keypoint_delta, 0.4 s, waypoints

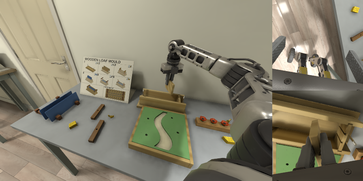R 201 294 537, 0 100 1, 99 0 14, 11. L -440 169 44, 2 94 35, 71 -26 65, 110. Base. Head -34 33. Camera 1318, 0 55 84, 100 0 0

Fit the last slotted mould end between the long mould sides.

R376522536511500507487501487 L500500500 B500500500 E499500
